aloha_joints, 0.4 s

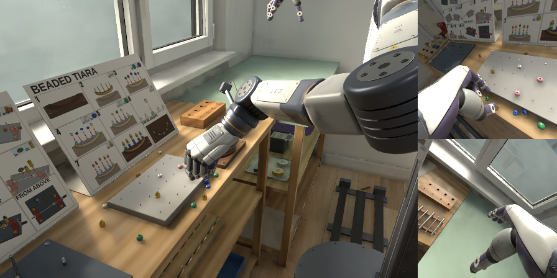R joints 118 78 -92 134 -99 84 -123, 431 -281 356, 0 0 -100, 100 0 0, 96, tips 15 -12 123, 21 106 124, 4 106 125, -13 107 122, -28 104 102. L joints -8 79 -22 129 21 -72 113, 422 408 73, 18 -12 -98, -61 -79 -1, 11, tips 15 -28 124, 15 -66 125, 6 -44 74, -10 -40 66, -22 -39 60. Torso joints 705. Base. Camera 113 969 475, 41 -80 -44, -89 -45 -1
[-0.139, 1.380, -0.379, 2.246, 0.362, -1.258, 1.968, 0.12, 0.015, -0.028, 0.124, 0.015, -0.066, 0.125, 0.006, -0.044, 0.074, -0.010, -0.040, 0.066, -0.022, -0.039, 0.060, 2.052, 1.353, -1.601, 2.342, -1.729, 1.459, -2.143, 1.00, 0.015, -0.012, 0.123, 0.021, 0.106, 0.124, 0.004, 0.106, 0.125, -0.013, 0.107, 0.122, -0.028, 0.104, 0.102, 0.705, 0.000, 0.000, 0.000]

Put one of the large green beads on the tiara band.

[-0.215, 1.393, -0.364, 2.159, 0.339, -1.203, 2.094, 0.12, 0.015, -0.028, 0.124, 0.015, -0.065, 0.125, 0.006, -0.044, 0.074, -0.010, -0.040, 0.066, -0.021, -0.039, 0.059, 2.052, 1.352, -1.601, 2.342, -1.729, 1.459, -2.143, 1.00, 0.015, -0.012, 0.123, 0.021, 0.106, 0.124, 0.004, 0.106, 0.125, -0.013, 0.107, 0.122, -0.028, 0.104, 0.102, 0.705, 0.000, 0.000, 0.000]
